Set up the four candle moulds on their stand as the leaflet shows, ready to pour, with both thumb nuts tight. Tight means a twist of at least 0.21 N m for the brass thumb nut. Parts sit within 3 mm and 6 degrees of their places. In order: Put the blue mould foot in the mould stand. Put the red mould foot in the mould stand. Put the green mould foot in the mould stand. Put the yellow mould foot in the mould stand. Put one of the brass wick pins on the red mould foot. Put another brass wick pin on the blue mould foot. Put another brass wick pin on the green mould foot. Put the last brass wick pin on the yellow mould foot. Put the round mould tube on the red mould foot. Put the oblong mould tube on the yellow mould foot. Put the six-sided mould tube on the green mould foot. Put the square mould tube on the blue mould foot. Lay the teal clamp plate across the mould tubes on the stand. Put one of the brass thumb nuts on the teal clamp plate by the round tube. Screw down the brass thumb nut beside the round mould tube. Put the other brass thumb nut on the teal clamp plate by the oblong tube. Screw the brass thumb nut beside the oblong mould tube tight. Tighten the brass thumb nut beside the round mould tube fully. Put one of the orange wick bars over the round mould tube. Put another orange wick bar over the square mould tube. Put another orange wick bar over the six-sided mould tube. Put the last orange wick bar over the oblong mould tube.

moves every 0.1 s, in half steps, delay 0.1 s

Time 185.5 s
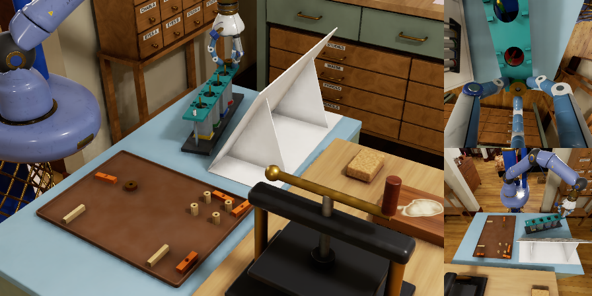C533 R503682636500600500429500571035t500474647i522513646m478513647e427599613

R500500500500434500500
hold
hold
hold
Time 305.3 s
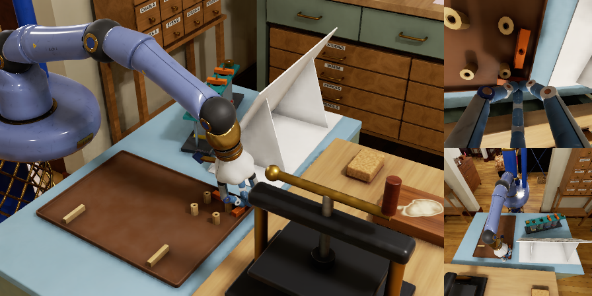C533 R507706501521597512583475550002t500492646i509504647m491505646e433624543

R466502454
R467502452
R465502450
R465502450t500495502
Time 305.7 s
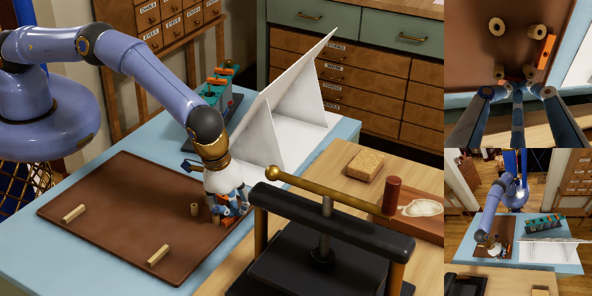C533 R501706491521597512583475549003t500492646i509504647m491505646e430625538

R465502450
R463502452
R458504456
R458504456
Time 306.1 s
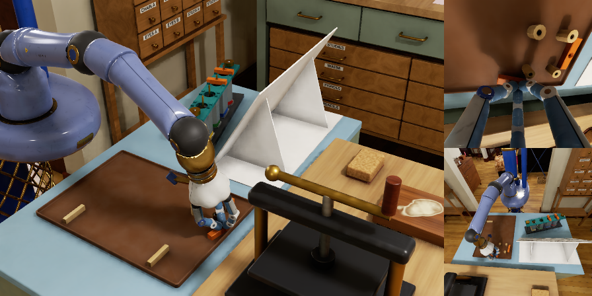C533 R494706483521597512583475549003t500491646i509504647m491505646e427627533

R460502456t500495502
R467502464
R474504475
R486504484t500495503
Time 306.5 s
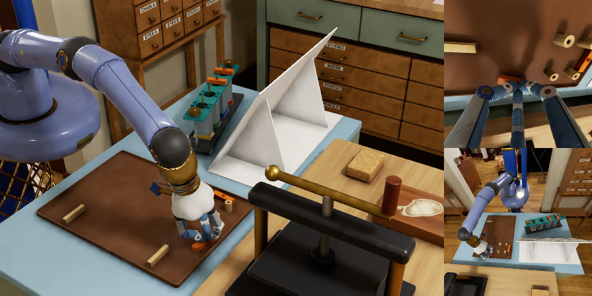C533 R486706474522597512583475549003t500491646i509504647m491505646e422628528

hold
R498502498t500494503
hold
R498500498
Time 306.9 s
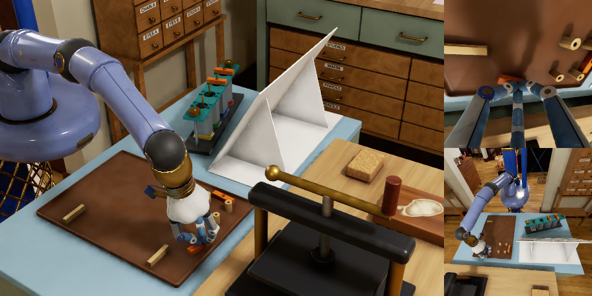C533 R485706472521597512583475549003t500491646i509504647m491505646e422628527

R500488498
R500472498498502500500
R500456498492508499500t500499500
R500452498484514496500t500501498i502502500m498501500
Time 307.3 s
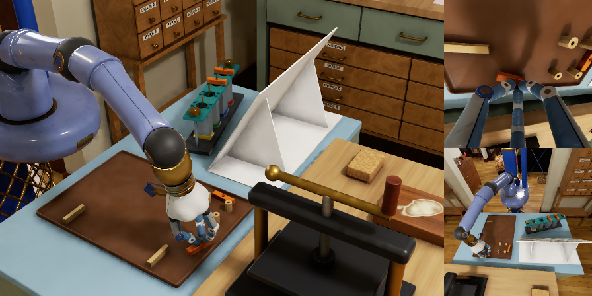C533 R484702472522597511584476549007t500486649i509504647m491505646e422623529

R502464498480520496500t500496498i507505500m493504500
R500480496479522494500t500490499i511507500m489507500e509436551
R500490496477522494500t500485500i515509500m486509500
R500490496477522494500t500483500i516509500m484509500
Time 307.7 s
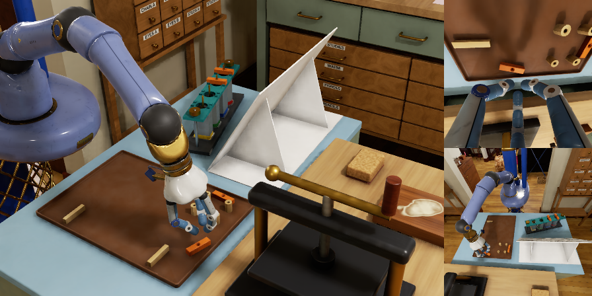C533 R485696471526596493589479539022t500480647i516509647m484509646e423609539

R500490496477522492500t500483500i517509500m483509500
R500490496477522490500t500483500i516509500m483510500
R500492496477522490500t500487500i512507500
R500496496479520490500
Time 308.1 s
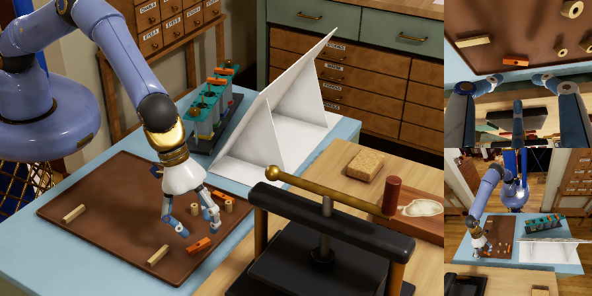C533 R485694469529592476593478530061t500461647i533519647m467519646e424603546

R500516498485514492500m497502500
R500538498490508495500
R500542498
R500532500
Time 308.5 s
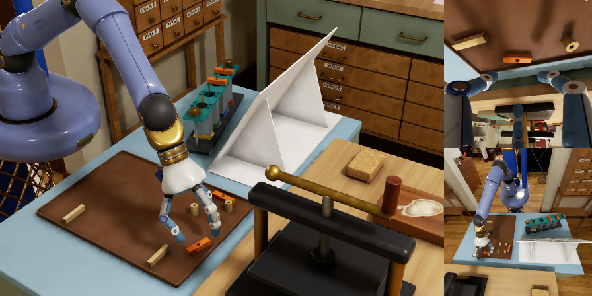C533 R486698468531587462594475522077t500453647i540523647m460523646e426603550

R500514502
hold
hold
hold
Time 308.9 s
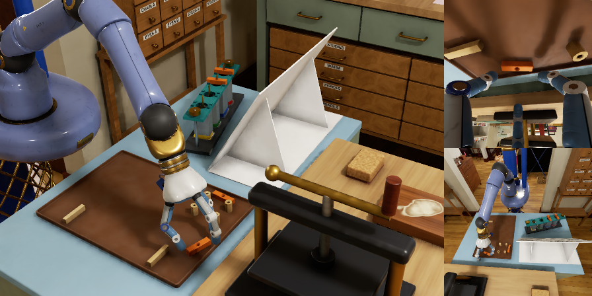C533 R485701468532587462594475522077t500453647i540523647m460523646e426604549

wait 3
R500512498498502498500
R498526498498504498500
R498528498
R498522500
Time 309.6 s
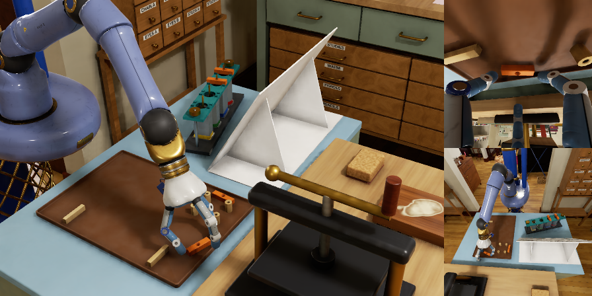C533 R485705468531586461595475520077t500453647i540523647m460523646e427606548

R500512500
hold
Rt500503500i498498500m502498500
Rt500509500i493496500m507496500
R500502500t500502500i498498500m502499500
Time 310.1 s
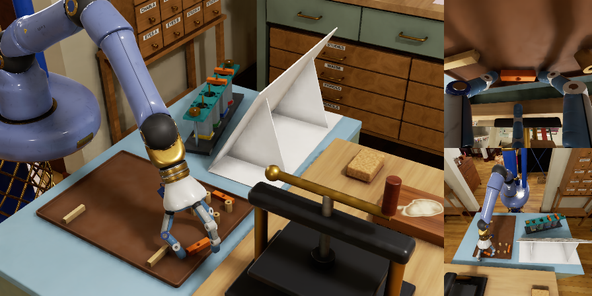C533 R485707468532586461595475520075t500455647i539523647m461523646e427606548

Rt500506499i492495499m508495499
R500496500t500511498i486492497m514492497
R500480500t500513497i484491496m515491496
R500456502500502500500t500513497i486490496m512493497
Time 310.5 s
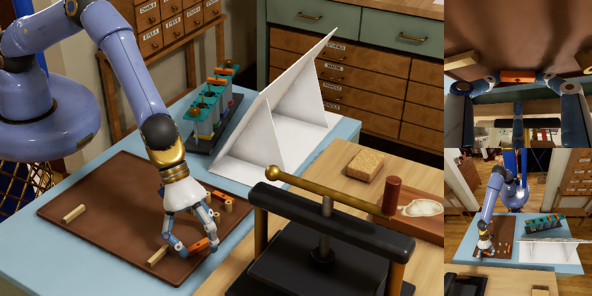C533 R485706468532586461595475520056t500461646i531521646m472516645e427605548

R501426514502504500500t500513497i488486496m508496498
R501406528502506500500i490485496m504498499
R501406550502512502500t500511498i492485497m500500501
R503418571504516502500t500509499i495486498m496502502e501458589
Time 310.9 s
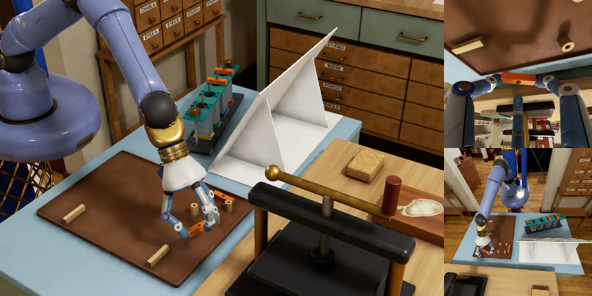C533 R485690472530587460595474517047t500462646i529522646m482511642e425596558

R503436591506522503500t500507499i497488498m494503502
R501454603506526503500t500506499i498491499m493504502
R503468611504526504500t500505499i498493499m494504502
R504476613504526504500
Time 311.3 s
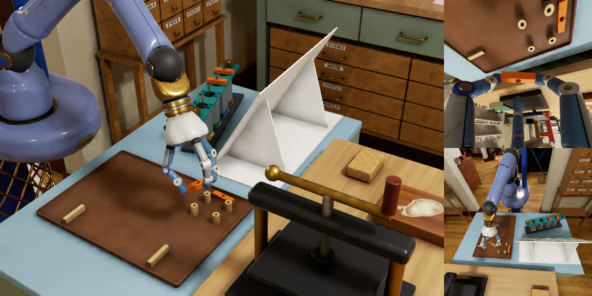C533 R486678492523588459597475501054t500462647i532521647m475514645e425589579

R504478613504528502500t500506499i494492498m500500499
R502480613504528502500t500508498i491490497m504498499e498504600
R502480615502528504500t500509497i490489496m505497498e496510598
R504478615502528504500t500510497i489488496e491512592
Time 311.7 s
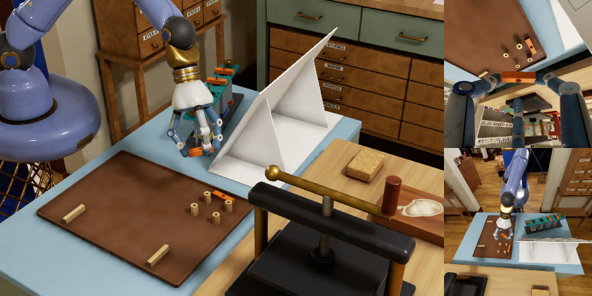C533 R486674512515589458596476484055t500462647i533520647m474515645e424589594

R504480613500528504500i490489497
R504480613500528502500i490488497m502499500
R504480615500528502500t500511498m502499500
R502478615500528502500
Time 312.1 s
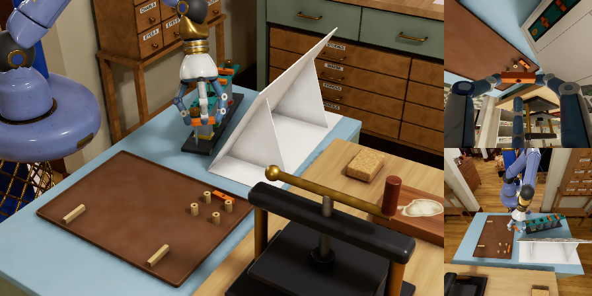C533 R486670536506590456591477465052t500462646i532521647m478513644e421591612

R502480613498528504500t500510498i491488497m499500500
R504480615498528504500t500508498i493489497m497501500e492532559
R504480615496528502500t500506499i495490498m495502501
R504480615496526502500t500505499i496491498m495503501
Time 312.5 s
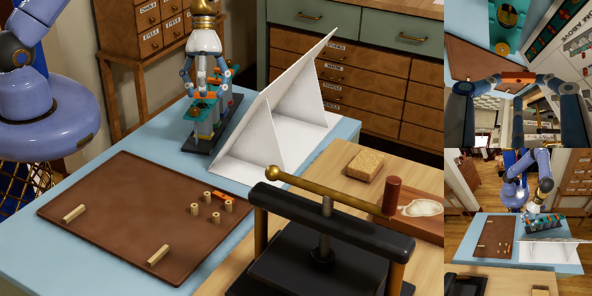C533 R487665564494589455581478446052t500462647i532521647m478513644e417597628

R504484613496526502500t500507499i494490498m498501501
R503492607496526502500t500509498i491489497m502499500
R502526577498518502500t500512497i487487495m507496498
R500556538500510502500i486487495e512538521
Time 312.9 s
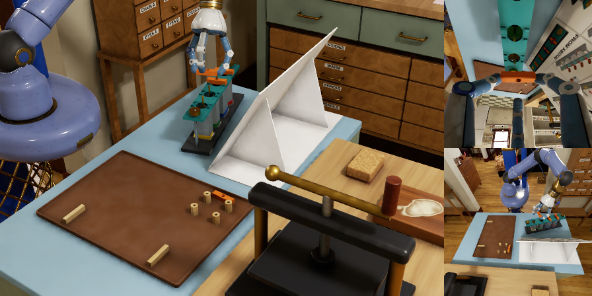C533 R487662586486587453570475433054t500462647i533520647m476514645e417603635

R501556512t500511497i488487496m503498499
R500538504t500510498i491488497m499501501
R500520502t500508498i494489498m496503501
R500506500t500506499i496490499m495503502
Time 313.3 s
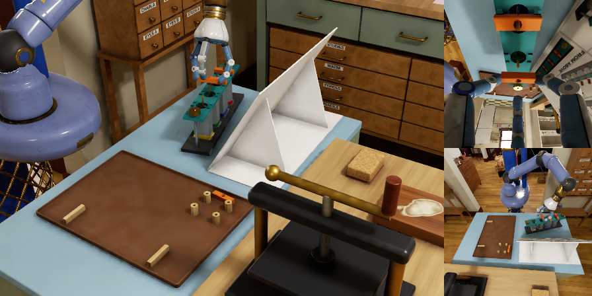C533 R487672589484587454569476431050t500462647i532521646m480511643e418608637

Ri496492499m495503502
Ri495492498
Ri493492498m499501500
Rm500500499
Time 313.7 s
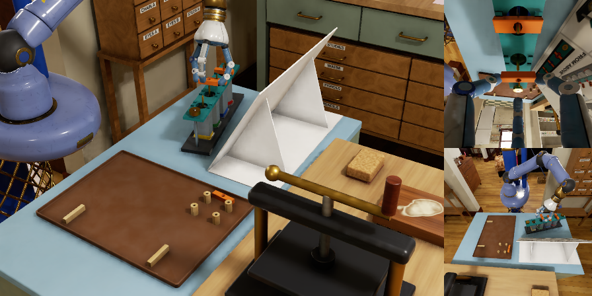C533 R487673589484587454569476431055t500462647i533520647m475515645e418608637

Rt500507498i492491497m501499499
Rt500508498i492490497m502499499
Rt500509498i490489497m503498499
Rt500511498i488488496m504497499
hold
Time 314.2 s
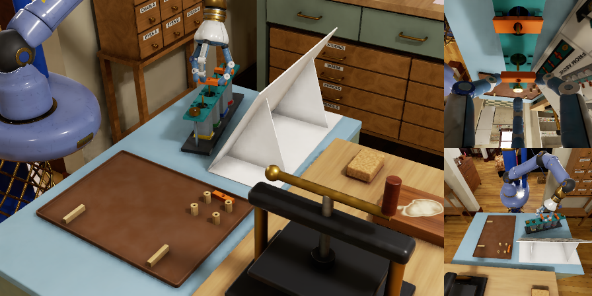C533 R487673589484587454569476431052t500462647i532520647m477513644e418608637

R500502502500500498500i489488496m502499499
R500506504500498496500t500509498i492489497m499501500
R500508502t500506498i495490498m496503501
R500508500t500505499i496492499m494504502
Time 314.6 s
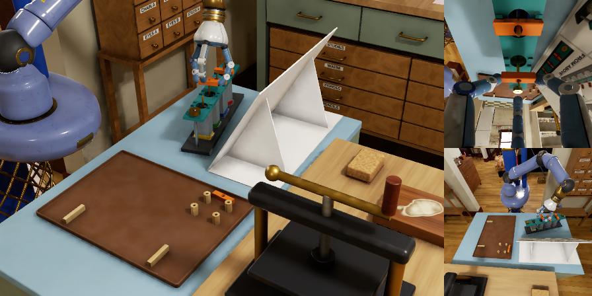C533 R487674590486588454569475432052t500462647i532520647m478513644e418608638

R500510500i497493499
R498510500t500509498i492490497m501500500
R498510500t500512497i488488495m506496498
R500510498t500512497i486487495m507495497
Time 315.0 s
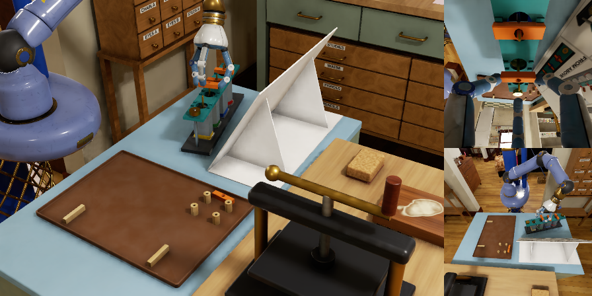C533 R487676590486588454569475432053t500462647i532520647m476514645e418608638

R502510498i488487495m505497498
R500510500t500511498i490487497m501500500
R500508500t500509498i493488497m498502501
R500508500t500508499i495489498m496502502
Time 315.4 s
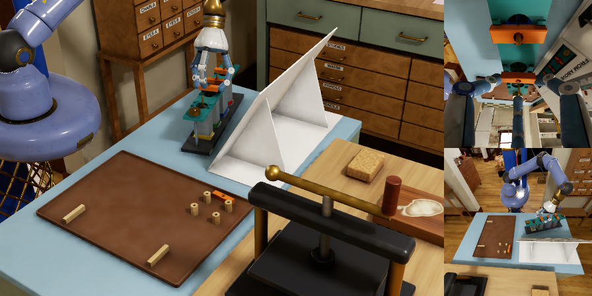C533 R487678589486588454569475432050t500462647i531521647m480512643e418609639

R500510500t500507499i496490499m495503502
R500510500t500506499i496491499
R500510500i496492499m497502501
R500510500i495493498m498501500
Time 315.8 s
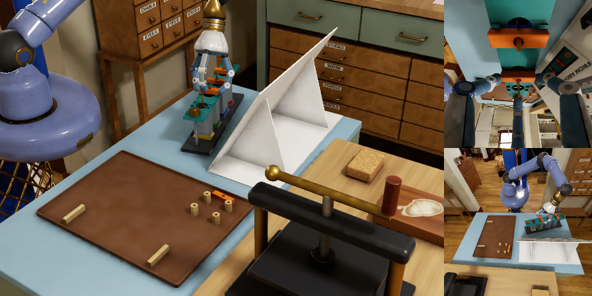C533 R487680589486588454569475432055t500461647i533520647m475515645e419610639

R500506500i494493498
Ri493492498
Rt500508498i491490497m502498499
Rt500510498i489489497m504497499
Rt500507498i492491497m503498499
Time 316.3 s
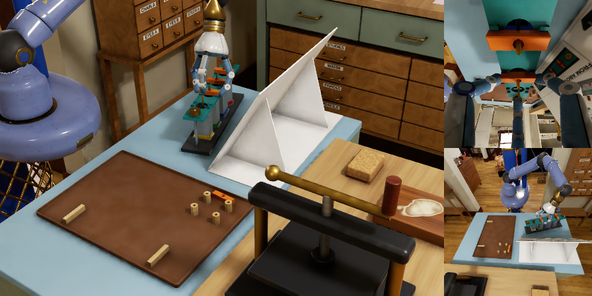C533 R487681589486588454569475432054t500462647i533520647m475514645e419610639

Rt500502499i498497499m500501500
Rt500499500i501500500m497502501
Rt500498500i502500500m496503501
Rt500498500i502500500m496502500
Rt500497500i503500500m496502500
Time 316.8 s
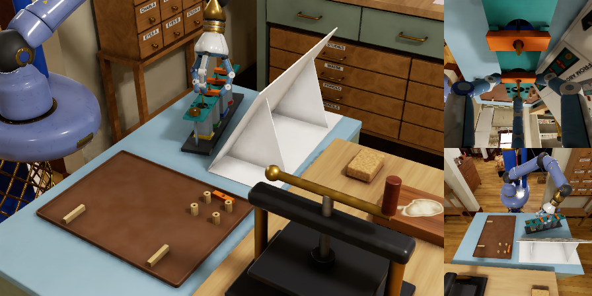C533 R487681589486588454569475432058t500460647i534522647m473516645e419610639

Rt500495500i505502500m492504501
Rt500494500i506503500m489506501
Rt500497500i504501500
Rm494504501
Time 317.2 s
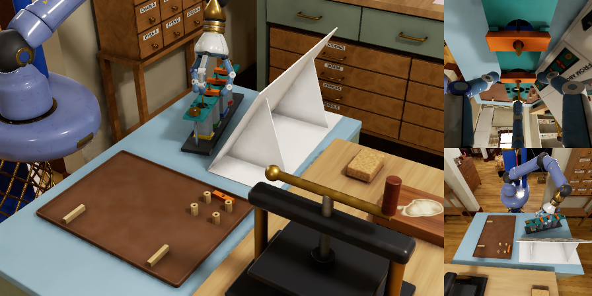C533 R487681589486588454569475432073t500454647i540523647m464521646e419610639

R500496500
R500482498
R500462496502498500500
R502436484504496500500m499500500
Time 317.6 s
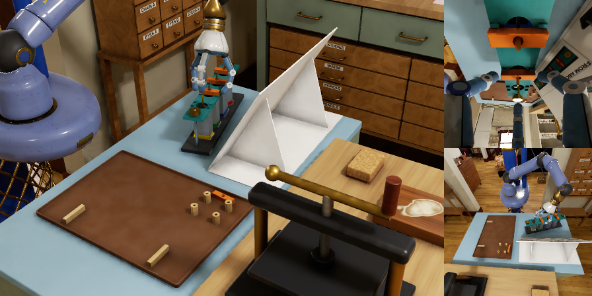C533 R487677589486588454569476432075t500454647i540523647m461523647e418608638

R503418468506492501500t500503500i497499500m502498500e493460473
R506422444510488499500t500505500i495498500m504497500e496456461
R508436422514482497500t500505500
R510458405517478496500t500505500i495497500m505498500
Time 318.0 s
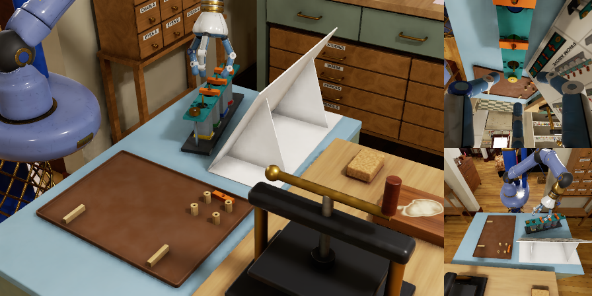C533 R489662579491591460575480437068t500458647i537521647m464520647e417599630

R511478397517474496500t500505500i495497500m505498500
R513492395517474494500t500505500i495497500m505498500
R513498393517474494500t500505500i495497500m504497500
R513500393517472492500t500505500i495497500m504497500
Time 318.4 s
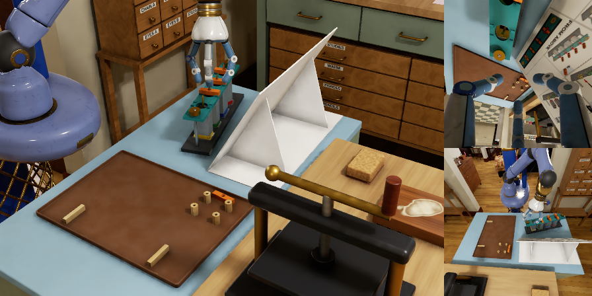C533 R492659557501596471585484450055t500464647i531518647m469518647e420590613

R513500393517472490500t500505500i495497500m504497500e517484417
R511500393515472489500t500505500i495497500m505498500
R513502395513472489500t500505500i495497500m505498500
R513508395513472487500t500505500i495497500m505498500
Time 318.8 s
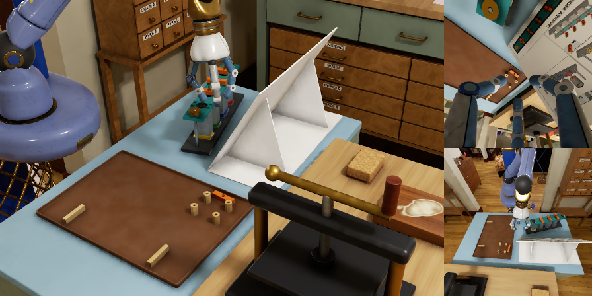C533 R495659534512598484593484467043t500471647i525515647m474515647e424588595

R513518397511472487500t500505500i495497500m504497500
R512542407509476487500t500505500i495497500m504497500
R510564423509480489500t500505500i495497500m504497500
R505586448507486493500t500505500i495497500m505497500e523536450
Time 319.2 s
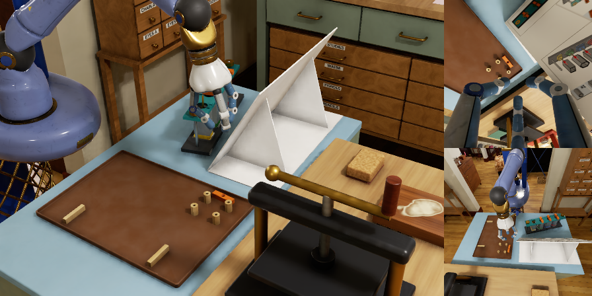C533 R497665516520598493596479481032t500476647i520512647m479512647e427591580

R503598472503492494500t500505500i495497500m505497500e525538472
R501606490t500505500i495497500m505497500e524536486
R500604498t500505500i495497500m505497500e523534490
R500592502500500500500t500505500i495497500m505497500e521532492
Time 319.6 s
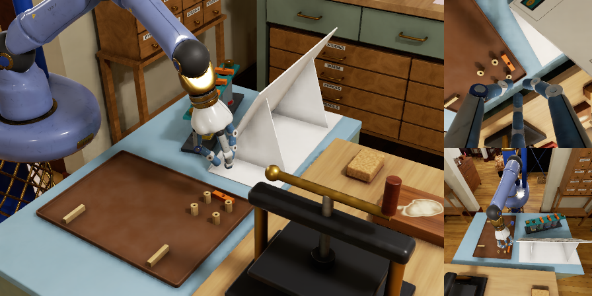C533 R498689510524597497596476485017t500484647i514508647m485509647e433601571

R500578504t500505500i495497500m505497500e517528494
R500556502t500505500i496498499m505497500e513522495
R500536502t500503499i495497498m504498498
R498516502t500506497i491495495m509495495
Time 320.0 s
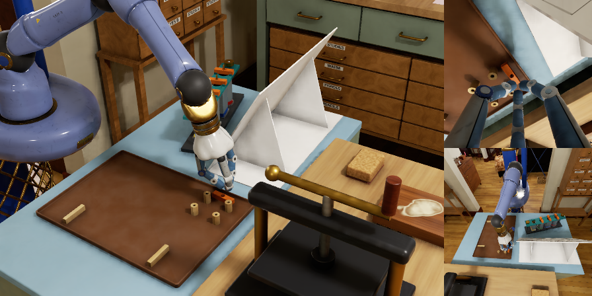C533 R498701511523597497596476485005t500489646i508505646m490505647e436606570

Rt500501500i500499500m501499500
R500500500i502501501
hold
hold
hold
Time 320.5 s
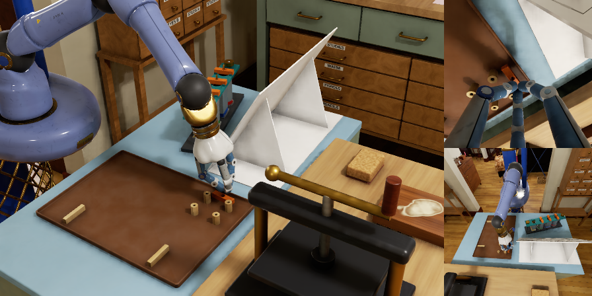C533 R498702511524597497596476485003t500490646i508504646m491505647e436606570

hold
R500500500
R502504500
R502508500
R502510500500498498500
R502510500
R500510500
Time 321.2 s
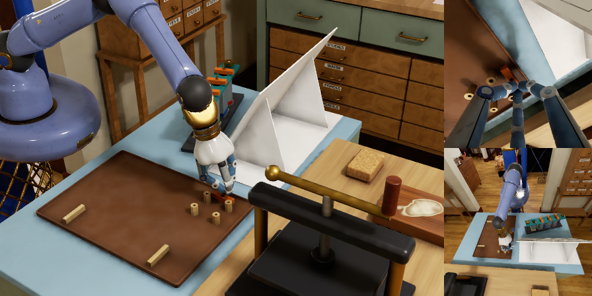C533 R498704511524597497596476486003t500490646i508505646m491505647e436607569

R500510500
R500510500
R500510500
R500510500
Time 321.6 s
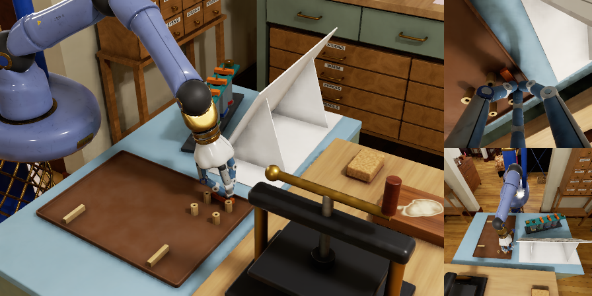C533 R498706511524597497596475486003t500491646i508505646m491505647e436608569

R500498500
Rt500497502
hold
hold
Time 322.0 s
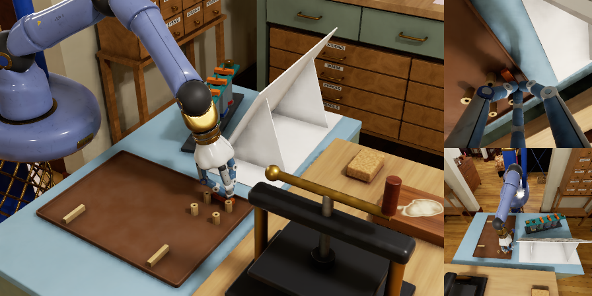C533 R498706511524597497596475486003t500491646i508505646m491505647e436608568

hold
Rt500499500
R495500506
R485500512
R474500519
R467500525
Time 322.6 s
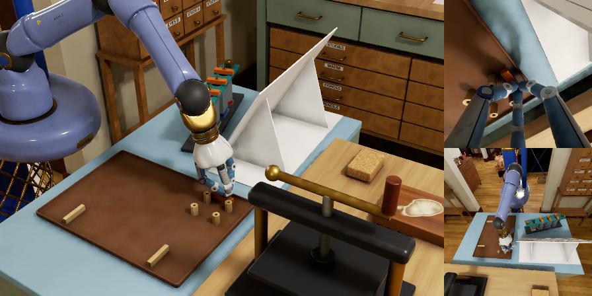C533 R496706513525597497596475486003t500491646i508505646m491505647e435605570

R463500526
R463500526t500499501
R461500524
R460500520
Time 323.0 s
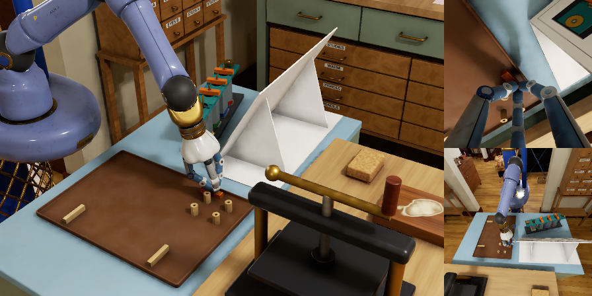C533 R489706518525597497596475486003t500491646i508505646m491505647e431598573

R458500518
R458500516e485478512
R458500516t500498501
R458500516
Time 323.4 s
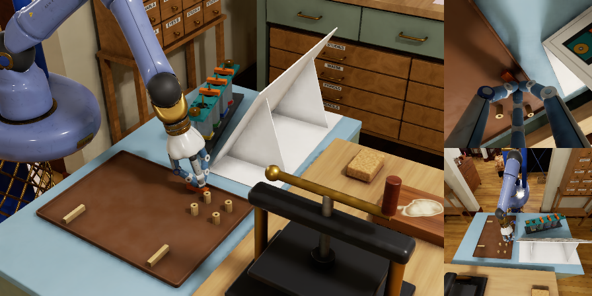C533 R480706522525597497596475486003t500491646i508505646m491505647e427592575

R461500512
R469500511
R479502508
R489502505
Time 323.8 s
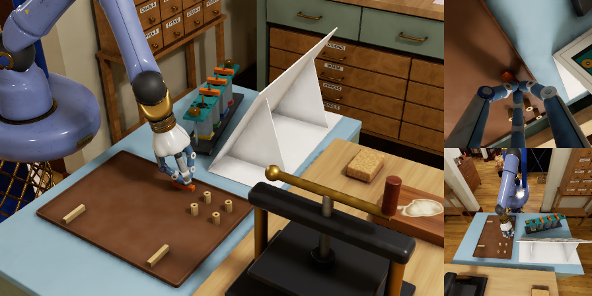C533 R473706525525597497596475486003t500491647i508505646m491505647e423588575

hold
R500500500t500497501
hold
Rt500497501
hold
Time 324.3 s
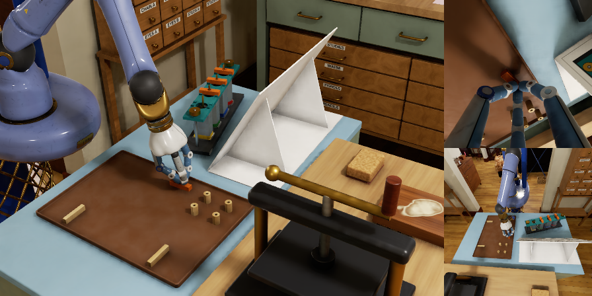C533 R472706525524597497596475486003t500491646i508505646m491505647e423588575

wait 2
R500482500
R500464500500504502500
R500456498497512506500t500501500
R498460498495522512500t500498499i503502500m498502500
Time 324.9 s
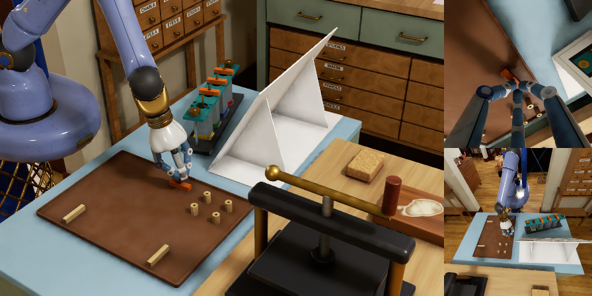C533 R472702525524597497596476485004t500489647i508505646m491505647e422587577

R498472498493528513500t500493499i508504500m493505500
R498486498491530513500t500487500i512507500m488507500
R498494496489532513500t500484500i515508500m485509500
R500494496489532513500t500483500i516509500m484509500
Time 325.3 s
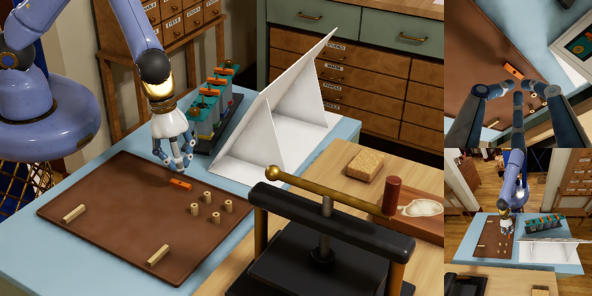C533 R471696524513598487593484466023t500479647i517510646m483510646e425589589

R498494498489532513500t500483500i516510500m484509500e529538551
R498496498487532511500t500483500i516510500m484509500
R498496498485530511500t500487500i512507500m488507500
R498494498485530511500t500493500
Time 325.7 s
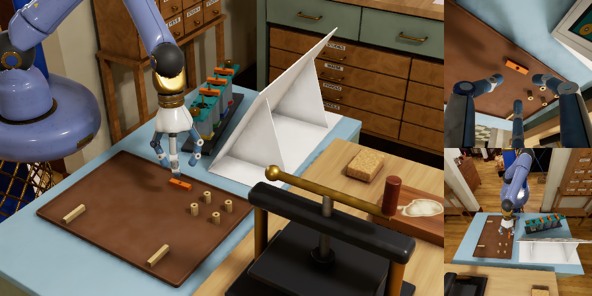C533 R470695523500597477583487446067t500458647i536521646m465520647e430597598

R498494498485530509500
R498494498483530508500
R498496498481530506500
R498496496481530506500
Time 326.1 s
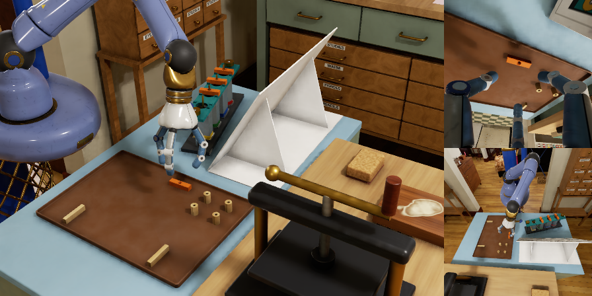C533 R469694522488594467570485431077t500453647i540523646m460523647e434605606

R498494496481528506500
R498500498481526506500
R498520498483520504500
R498538498490514503500
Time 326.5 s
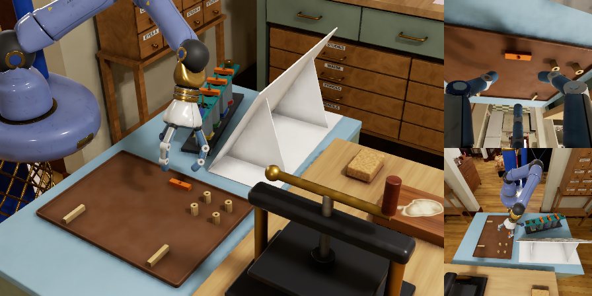C533 R469693522478589460557478421077t500453647i540523646m460523647e437612610

R500540500e513538507
R498532500498502500500
R498518500
hold
